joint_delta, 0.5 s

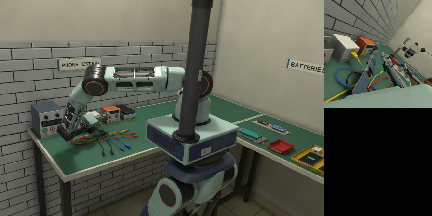R joints -55 89 -27 71 -51 74 97, 577 73 97, 43 -90 -7, -54 -32 78, 21. Torso joints 398. Base. Camera -620 714 657, 71 -61 -34, -63 -77 8

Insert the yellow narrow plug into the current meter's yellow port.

R547478503461593524598500 B500500500
